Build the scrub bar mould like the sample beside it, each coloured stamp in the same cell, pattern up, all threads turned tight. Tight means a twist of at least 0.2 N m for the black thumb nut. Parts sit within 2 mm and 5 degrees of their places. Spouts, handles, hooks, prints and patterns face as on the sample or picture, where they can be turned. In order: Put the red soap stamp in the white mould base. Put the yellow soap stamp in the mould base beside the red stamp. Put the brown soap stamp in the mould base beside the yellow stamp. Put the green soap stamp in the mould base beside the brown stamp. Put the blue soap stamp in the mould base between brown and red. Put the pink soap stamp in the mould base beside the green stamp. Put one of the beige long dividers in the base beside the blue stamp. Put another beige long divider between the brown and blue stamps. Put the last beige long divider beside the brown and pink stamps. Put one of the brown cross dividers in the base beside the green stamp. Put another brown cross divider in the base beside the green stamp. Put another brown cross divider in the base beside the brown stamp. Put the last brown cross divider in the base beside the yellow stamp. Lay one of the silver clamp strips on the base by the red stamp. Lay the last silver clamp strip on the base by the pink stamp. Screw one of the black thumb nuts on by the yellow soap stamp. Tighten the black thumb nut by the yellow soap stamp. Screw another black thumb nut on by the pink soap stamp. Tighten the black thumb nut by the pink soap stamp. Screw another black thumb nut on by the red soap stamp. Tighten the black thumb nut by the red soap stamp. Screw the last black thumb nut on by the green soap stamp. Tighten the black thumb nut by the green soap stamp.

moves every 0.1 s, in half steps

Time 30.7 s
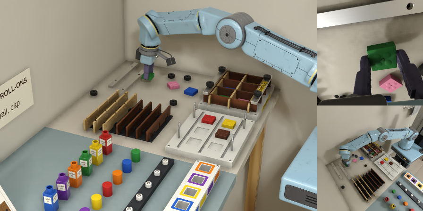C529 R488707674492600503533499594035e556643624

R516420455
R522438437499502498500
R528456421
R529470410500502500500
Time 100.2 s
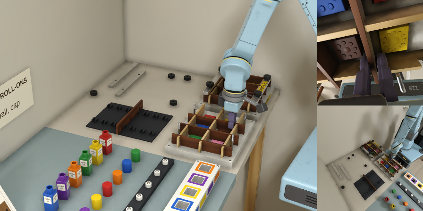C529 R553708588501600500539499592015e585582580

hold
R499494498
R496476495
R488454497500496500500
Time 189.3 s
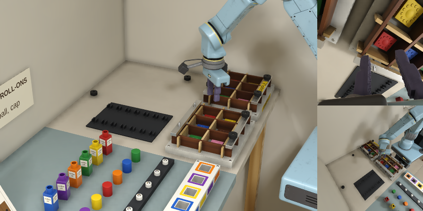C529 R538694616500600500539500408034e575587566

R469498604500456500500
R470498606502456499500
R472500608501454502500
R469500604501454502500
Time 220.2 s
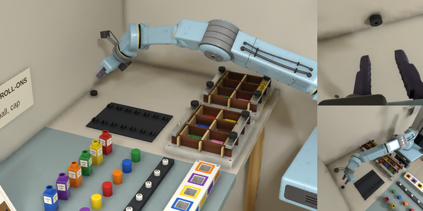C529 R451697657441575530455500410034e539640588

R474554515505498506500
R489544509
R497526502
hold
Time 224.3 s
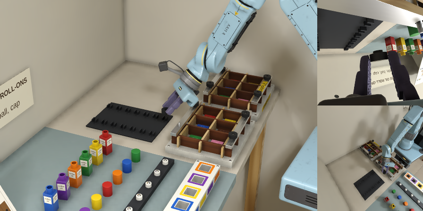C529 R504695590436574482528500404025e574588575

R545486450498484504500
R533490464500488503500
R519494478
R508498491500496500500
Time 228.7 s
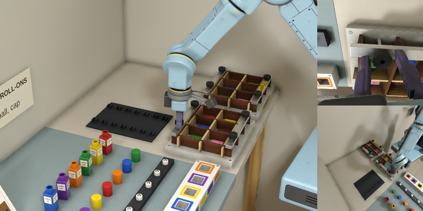C529 R513701575501600501502499600034e570591568

R514500505500394500500
R512500506500394500500
R512500509500392500500
R511498511500392500500
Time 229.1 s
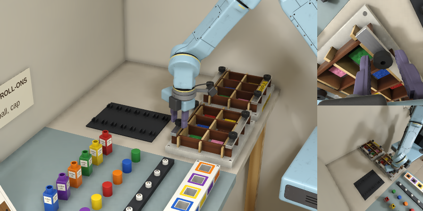C529 R516701576501600501429500571034e572590577

R508498514500392500500
R505500514499394498500
R501502514499392498500
R498502514498392501500
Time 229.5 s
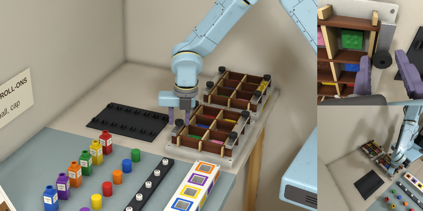C529 R517701579501600501400501497034e574591586

R495500514498392501500e504508538
R494498515500392500500
R491500512500392500500
R489500509500392500500
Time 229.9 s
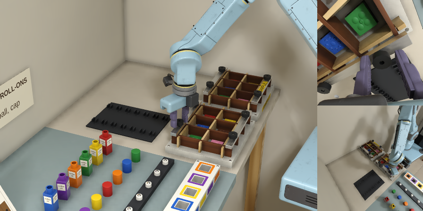C529 R516700582500600501434501425034e574594595

R485500504500394500500
R487502500499404498466
R490502497499422498500e495522536
R495500496500448500500e499522538
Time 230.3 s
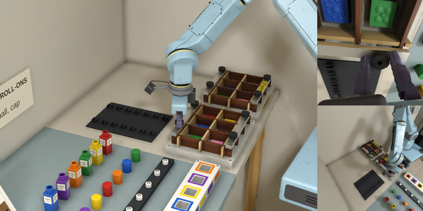C529 R513701582501600501499501400025e573598603

R498500497500478500500
hold
hold
hold
hold
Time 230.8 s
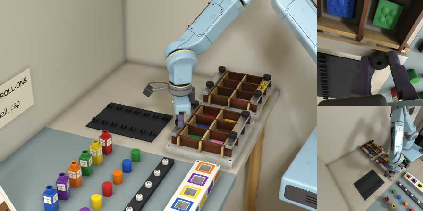C529 R513701582501600501508501400024e573600606

R502500499500526500500
R504502499500556500500
R506502498500582500500
R508502497501600502500
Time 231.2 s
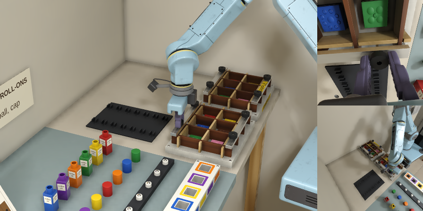C529 R514701582501600500463501407024e573598603

R506502495501608502500
R505502494500608500500
R504502492500610500500
R503504490501612502500
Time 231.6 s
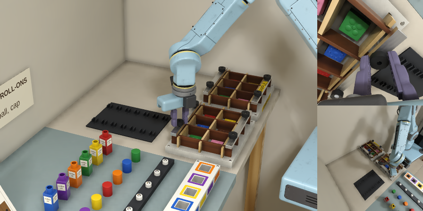C529 R516701580501600500407501462024e574594595

R500504490501612502500
R497504490500614500500
R495504491500614500500
R494504489500616500500
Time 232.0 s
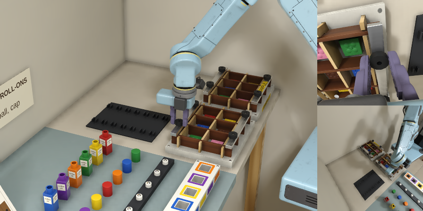C529 R516701578500600500410500544024e573591586

R491504492500618500500
R490504493500620500500
R489504496500618500500
R488504497500620500500
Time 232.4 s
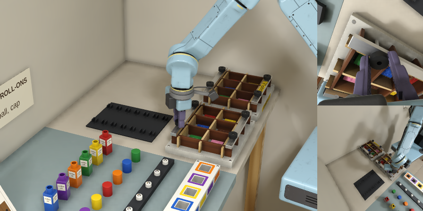C529 R514701576500600500477500597024e571591576

R487504500500622500500
R488504501500622500500
R489504506499622498500
R490504507499618498500
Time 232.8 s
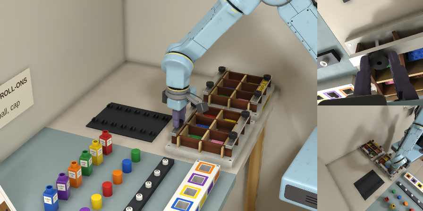C529 R511701577500600500561499579024e569592568

R493504508500618500500
R495504509500620500500
R497504510500620500500
R499504511500620500500
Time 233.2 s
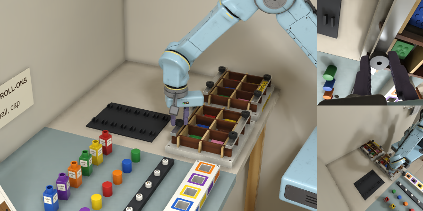C529 R510701579500600501600500503024e567594559

R502504509500620500500
R505504509498620501500
R506506508498620501500
R508506507500620500500
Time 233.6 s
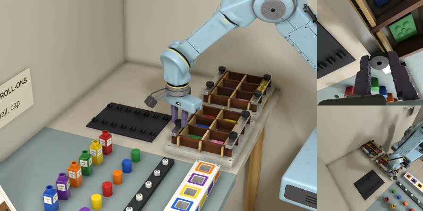C529 R511701582500600501566500425024e565596551

R508506504500618500500
R510506503500620500500
R510506500500618500500
R509506498500618500500
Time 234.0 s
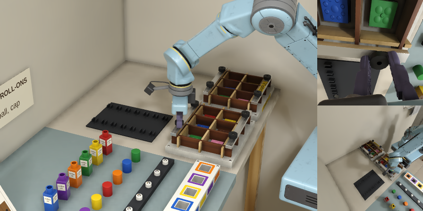C529 R514701582501600500484500401024e563600540

R508506497501610502500
R505506496501592502500
R502506496500560500500
R499506498500528500500
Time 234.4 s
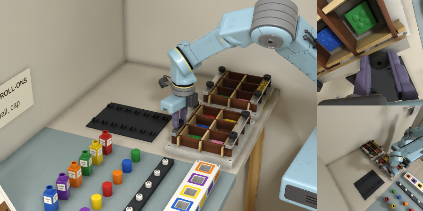C529 R515700581500600500433500426024e562605531

hold
hold
R497506500502502499510
hold
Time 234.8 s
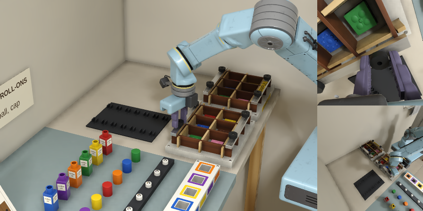C529 R515701582501600500432501427030e562606531

hold
hold
R497500500500496503500
R498498504500476503500
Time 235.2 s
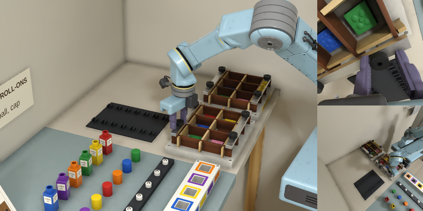C529 R515701582500600501434501425034e562606531

R497494510500450500500
R495494509502418499500
R488498507500394500500
R484500502500384500500
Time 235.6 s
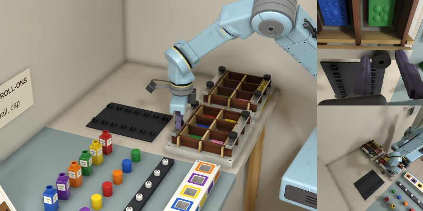C529 R513700583501600501494501400034e563601539

R484498499500384500500
R485498494500382500500
R487500493499382498500
R489500489499382498500
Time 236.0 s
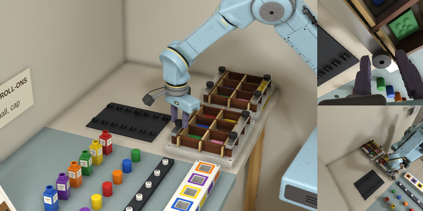C529 R511700582501600501574500432034e564597550

R490498487500384500500
R493500485500384500500
R498500484500384500500
R502500483500382500500
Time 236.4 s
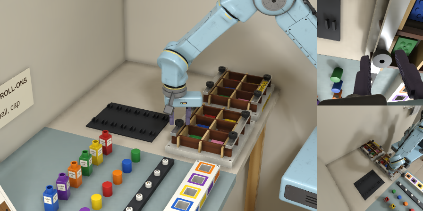C529 R509700579500600501599500514034e566594558

R506500485500384500500
R507500487500382500500
R511500489500384500500
R514500492500386500500
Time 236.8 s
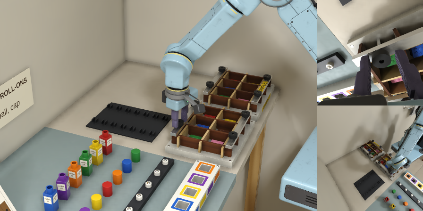C529 R511700576500600501552499585034e568592566

R515500493502384499500
R516500498502384499500
R516500501499382498500
R515500506499382498500
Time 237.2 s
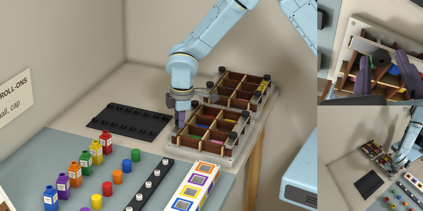C529 R515700576501600501467500594034e571591575

R513500507500382500500
R512500509500384500500
R510500513500384500500
R507500515500386500500
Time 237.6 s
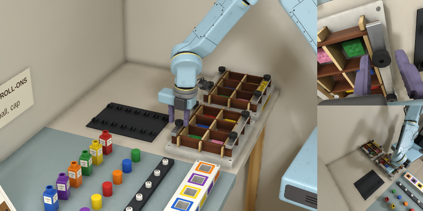C529 R517700578500600501406500534034e573591584

R505500516500388500500
R499500516499388498500
R497500515499390498500
R494500515500390500500
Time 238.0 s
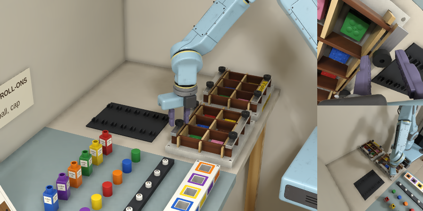C529 R517700581501600501412501453034e575593594

R491500512500392500500
R489500509499392498500
R488500504499394498500
R488500501500402500466
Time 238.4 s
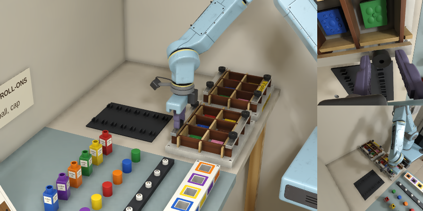C529 R514700583501600501473501404034e574597603

R489500499500418500500
R493502498500440500500
R497500500500470500500
hold
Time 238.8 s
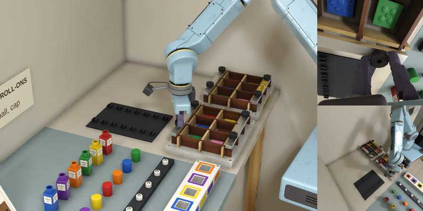C529 R513700582500600501508501400024e574600606

hold
R500500500500500500500
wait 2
R503504500500526500500
R504506499500556500500
R506506498500582500500
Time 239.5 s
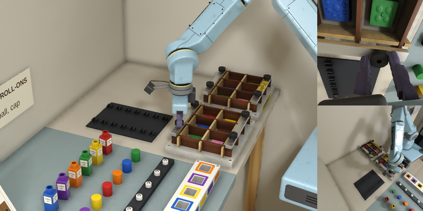C529 R514700582500600501489501401024e574599605

R508506497500600500500
R508506494500606500500
R507506492500608500500
R505506491500610500500
